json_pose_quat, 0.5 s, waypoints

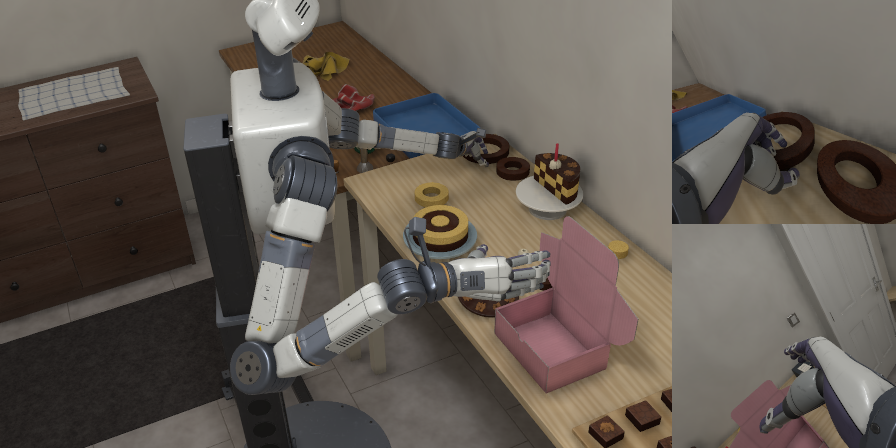R 413 -391 413, 70 66 -28, 71 -67 20, 96, tips 15 -12 123, 21 106 124, 4 106 125, -13 107 122, -28 104 102. L 652 551 21, 57 7 -82, -25 -93 -26, 23, tips 16 -20 124, 15 -72 126, 6 -44 74, -10 -40 66, -21 -39 60. Base. Camera 37 -1410 1271, 6 81 -59, 99 -13 -9
{"right": {"position": [0.413, -0.391, 0.413], "rotation": [0.162, -0.707, -0.372, -0.579], "gripper": 0.096, "thumb": [0.015, -0.012, 0.123], "index": [0.021, 0.106, 0.124], "middle": [0.004, 0.106, 0.125], "ring": [-0.013, 0.107, 0.122], "little": [-0.028, 0.104, 0.102]}, "left": {"position": [0.652, 0.551, 0.021], "rotation": [0.088, -0.940, 0.160, -0.289], "gripper": 0.023, "thumb": [0.016, -0.020, 0.124], "index": [0.015, -0.072, 0.126], "middle": [0.006, -0.044, 0.074], "ring": [-0.010, -0.040, 0.066], "little": [-0.021, -0.039, 0.060]}, "base": [0.000, 0.000, 0.000]}

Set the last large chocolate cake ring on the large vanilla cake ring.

{"left": {"position": [0.652, 0.552, 0.020], "rotation": [0.089, -0.940, 0.160, -0.288], "gripper": 0.021, "thumb": [0.014, -0.022, 0.124], "index": [0.015, -0.072, 0.125], "ring": [-0.009, -0.040, 0.065]}}
